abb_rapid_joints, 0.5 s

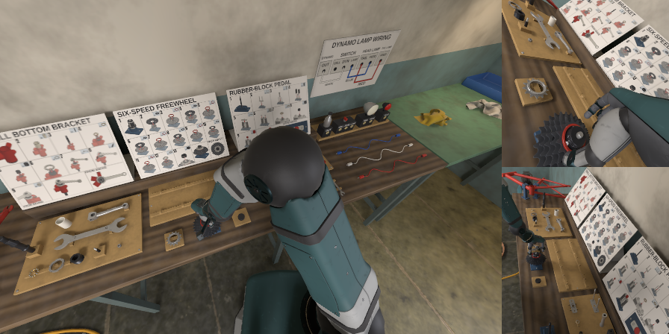R joints -53 29 129 -16 0, 334 394 88, 1 1 -100, 60 80 2, 43, tips 15 7 124, 15 87 125, 6 44 74. Torso joints 669. Base. Camera 17 181 796, 64 7 -77, 10 -99 0
MoveAbsJ [-53.4,29.0,129.4,-16.3,0.1], vmax, fine, tool0;
g_MoveTo 43.0;
Set_thumb [15.1,7.2,124.5];
Set_index [15.3,86.9,125.1];
Set_middle [6.3,43.6,74.3];
Set_torso [668.6];
Set_base [0.0,0.0,0.0];

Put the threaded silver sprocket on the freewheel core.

MoveAbsJ [-59.3,28.3,124.2,-10.6,0.2], vmax, fine, tool0;
g_MoveTo 46.9;
Set_thumb [15.1,4.5,124.4];
Set_index [15.4,89.5,125.0];
Set_middle [6.3,43.7,74.3];
